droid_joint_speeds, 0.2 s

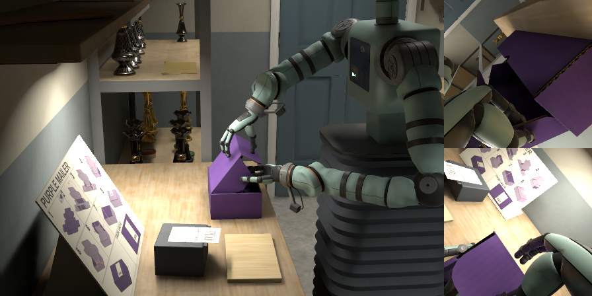R joints 63 12 -62 98 64 -116 111, 432 87 971, -3 -1 -100, 98 18 -3, 57, tips 13 4 104, 18 73 105, 4 73 105. L joints -4 33 -31 113 47 0 -109, 429 140 919, 100 1 -7, -1 100 -3, 0, tips 13 -23 104, 17 -32 101, 4 -33 102. Torso joints 319. Base. Camera 578 1565 1452, -6 -95 -30, -100 7 0

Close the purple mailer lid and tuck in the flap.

[-0.01, 0.00, 0.00, 0.01, 0.00, 0.00, 0.00, 0.30, 0.007, -0.002, 0.003, 0.000, 0.000, 0.000, 0.000, 0.000, 0.000, 0.00, 0.00, 0.00, 0.00, 0.00, 0.00, 0.00, 1.00, 0.000, 0.000, 0.000, 0.000, 0.000, 0.000, 0.000, 0.000, 0.000, 0.000, 0.000, 0.000, 0.00]
